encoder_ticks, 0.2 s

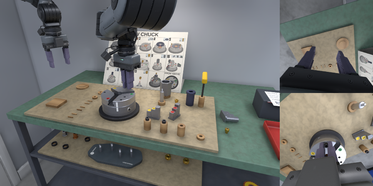R joints -7 -9 -40 82 58 -77 0, 302 -14 104, 0 0 -100, -31 -95 1, 12. L joints 18 56 -50 101 -68 -37 -1, 330 331 160, 0 0 -100, 91 -40 0, 62. Torso joints 787. Base. Camera -302 -285 382, 85 31 -43, 33 -94 -2
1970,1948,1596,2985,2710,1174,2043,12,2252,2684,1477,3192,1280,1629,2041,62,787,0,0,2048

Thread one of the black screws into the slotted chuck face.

1972,1941,1603,2979,2714,1177,2351,0,2252,2683,1477,3191,1280,1628,2041,62,787,0,0,2048
